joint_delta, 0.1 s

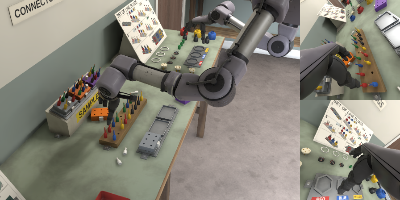R joints 0 -10 110 -12 -60 2, 513 -232 142, 23 0 -97, 97 -10 23, 96, tips 15 -12 123, 26 105 124, 5 106 125, -16 106 122, -40 102 103. L joints 4 46 86 74 -65 -70, 471 494 97, 17 13 -98, -54 84 2, 75, tips 15 -1 125, 25 -91 126, 5 -92 125, -11 -40 65, -27 -38 59. Torso joints 547. Base. Camera -176 1173 786, 47 -68 -56, -82 -57 0

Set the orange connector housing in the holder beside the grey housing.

R500501500502499500500 L604392436365483532499t500499499i500499500m500499501r500499500l500500500 B500500500
